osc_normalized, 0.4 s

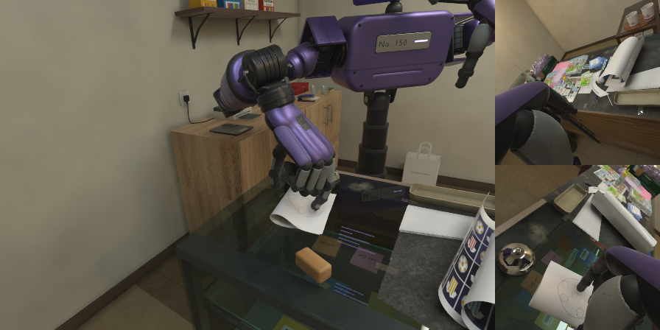R 716 -688 44, -19 -19 -96, 68 68 -27, 62, tips 26 24 218, 25 147 220, 11 76 130, -18 70 116, -37 68 104. L 658 -77 263, 0 0 -100, -100 0 0, 168, tips 26 19 216, 37 -182 218, 7 -183 219, -22 -184 213, -49 -181 180. Camera 1369 -904 423, -91 12 -39, 17 98 -7

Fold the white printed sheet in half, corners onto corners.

[-0.022, -0.018, 0.021, -0.052, 0.055, -0.005, 0.32, 0.000, 0.000, 0.000, 0.000, -0.027, -0.001, 0.000, 0.000, 0.000, 0.000, 0.000, 0.000, 0.000, 0.000, 0.000, 0.000, 0.000, 0.000, 0.000, 0.000, 0.000, -1.00, 0.000, 0.000, 0.000, 0.000, 0.000, 0.000, 0.000, 0.000, 0.000, 0.000, 0.000, 0.000, 0.000, 0.000, 0.000]
